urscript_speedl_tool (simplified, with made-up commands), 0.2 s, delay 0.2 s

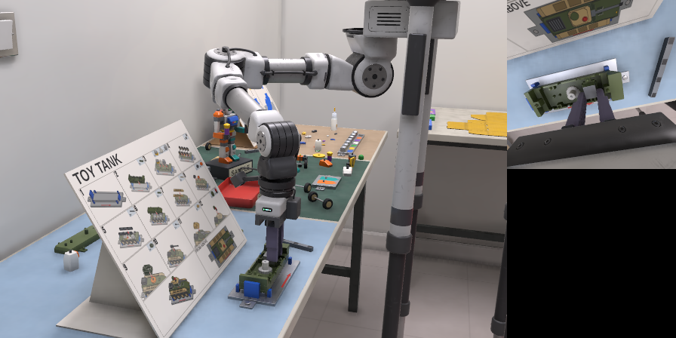R 44 475 1048, -1 100 0, 32 0 95, 20. Base. Camera 520, 0 28 96, 100 -1 0

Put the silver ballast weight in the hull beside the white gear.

speedl(in_tool([0.001, 0.001, -0.060, 0.00, 0.00, 0.00]), a=5)
rq_move(173)
set_base([0.000, 0.000, 0.00])
